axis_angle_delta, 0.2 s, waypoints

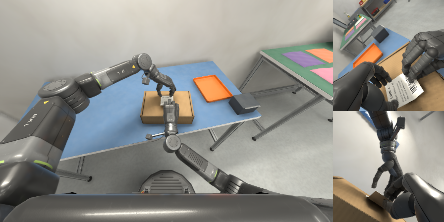R 475 -5 912, 87 1 -49, 49 1 87, 0, tips 16 42 123, 21 55 125, 4 55 125, -12 51 122, -28 53 109. L 541 4 930, 0 -1 -100, -7 100 -1, 42, tips 15 -18 124, 21 -75 125, 4 -75 125, -12 -76 121, -27 -78 110. Base. Head 0 52. Camera 81 0 1391, 60 0 -80, 0 -100 0

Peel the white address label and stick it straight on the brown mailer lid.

right position: 0.0 0.0 0.0; rotation: 0.06 -0.99 -0.16 0.2; gripper: 0.0; thumb: 0.0 0.2 -0.1; index: 0.0 -0.1 0.0; middle: 0.0 0.0 0.0; ring: 0.0 0.0 0.0; little: 0.0 0.1 0.0
left position: 0.0 -0.5 -0.9; rotation: 0.99 0.12 0.00 0.5; gripper: 4.2; thumb: 0.0 0.1 0.0; index: 0.0 0.0 0.0; middle: 0.0 -0.1 0.1; ring: 0.0 0.0 0.0; little: 0.0 0.0 0.0
base: 0.0 0.0 0.0
